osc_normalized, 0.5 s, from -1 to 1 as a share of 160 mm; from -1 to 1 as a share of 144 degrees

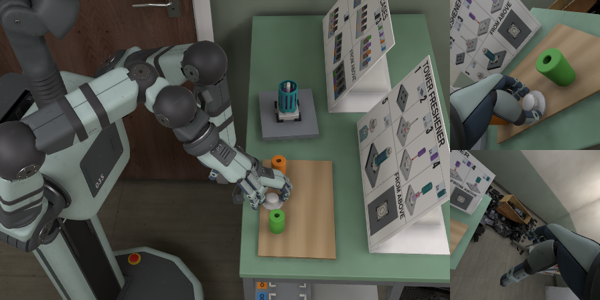R 472 -59 1288, 0 0 -100, 99 -15 0, 81, tips 13 -10 103, 18 89 104, 3 90 105, -11 90 102. L 458 190 891, 0 0 -100, -88 -48 0, 41, tips 13 -13 104, 18 -66 105, 3 -67 105, -11 -68 102. Base. Camera 733 -627 2165, -28 57 -78, 93 36 -7

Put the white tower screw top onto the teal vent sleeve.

[0.000, 0.000, 0.000, 0.000, 0.000, 0.000, -1.00, 0.000, 0.000, 0.000, 0.000, 0.000, 0.000, 0.000, 0.000, 0.000, 0.000, 0.000, 0.000, 0.000, -0.003, -0.011, 0.000, 0.000, 0.000, 0.33, 0.001, -0.047, 0.000, 0.001, 0.046, 0.002, 0.000, 0.058, 0.001, 0.000, 0.051, 0.000, 0.000, 0.000, 0.000]
